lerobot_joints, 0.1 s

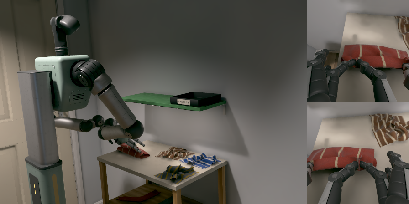R joints 29 20 -97 105 74 -74 111, 456 -18 79, 68 2 -74, 3 -100 1, 0, tips 0 -7 146, 23 78 145, 0 9 148, -23 78 145. L joints 3 29 -62 115 54 -62 104, 457 116 79, 66 0 -75, 1 -100 0, 0, tips 0 5 146, 23 -78 145, 0 -13 147, -23 -78 145. Torso joints 847. Base. Camera -725 -1553 701, 66 73 -18, 74 -67 -6
{"right_j1.pos": 29.2, "right_j2.pos": 20.1, "right_j3.pos": -96.8, "right_j4.pos": 104.8, "right_j5.pos": 74.2, "right_j6.pos": -73.6, "right_j7.pos": 111.2, "right_grip.pos": 0, "right_thumb_x.pos": 0.0, "right_thumb_y.pos": -7.0, "right_thumb_z.pos": 146.1, "right_index_x.pos": 23.0, "right_index_y.pos": 77.7, "right_index_z.pos": 144.9, "right_middle_x.pos": 0.0, "right_middle_y.pos": 9.5, "right_middle_z.pos": 147.7, "right_ring_x.pos": -23.0, "right_ring_y.pos": 78.2, "right_ring_z.pos": 144.8, "left_j1.pos": 2.5, "left_j2.pos": 29.4, "left_j3.pos": -62.0, "left_j4.pos": 115.4, "left_j5.pos": 53.8, "left_j6.pos": -61.9, "left_j7.pos": 103.9, "left_grip.pos": 0, "left_thumb_x.pos": 0.0, "left_thumb_y.pos": 4.5, "left_thumb_z.pos": 146.0, "left_index_x.pos": 23.0, "left_index_y.pos": -77.6, "left_index_z.pos": 145.2, "left_middle_x.pos": 0.0, "left_middle_y.pos": -12.6, "left_middle_z.pos": 147.3, "left_ring_x.pos": -23.0, "left_ring_y.pos": -77.6, "left_ring_z.pos": 145.3, "t1.pos": 846.7, "forward.pos": 0.0, "left.pos": 0.0, "turn_left.pos": 0.0}

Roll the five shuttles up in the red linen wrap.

{"right_j1.pos": 29.9, "right_j2.pos": 18.9, "right_j3.pos": -101.2, "right_j4.pos": 104.3, "right_j5.pos": 81.4, "right_j6.pos": -73.4, "right_j7.pos": 108.1, "right_grip.pos": 0, "right_thumb_x.pos": 0.0, "right_thumb_y.pos": 6.3, "right_thumb_z.pos": 139.9, "right_index_x.pos": 23.0, "right_index_y.pos": 77.7, "right_index_z.pos": 144.9, "right_middle_x.pos": 0.0, "right_middle_y.pos": -9.6, "right_middle_z.pos": 139.5, "right_ring_x.pos": -23.0, "right_ring_y.pos": 77.8, "right_ring_z.pos": 145.0, "left_j1.pos": 1.4, "left_j2.pos": 29.8, "left_j3.pos": -64.7, "left_j4.pos": 115.6, "left_j5.pos": 57.9, "left_j6.pos": -59.4, "left_j7.pos": 102.3, "left_grip.pos": 0, "left_thumb_x.pos": 0.0, "left_thumb_y.pos": -7.7, "left_thumb_z.pos": 139.7, "left_index_x.pos": 23.0, "left_index_y.pos": -77.5, "left_index_z.pos": 145.2, "left_middle_x.pos": 0.0, "left_middle_y.pos": 4.5, "left_middle_z.pos": 140.2, "left_ring_x.pos": -23.0, "left_ring_y.pos": -77.5, "left_ring_z.pos": 145.4, "t1.pos": 846.7, "forward.pos": 0.0, "left.pos": 0.0, "turn_left.pos": 0.0}
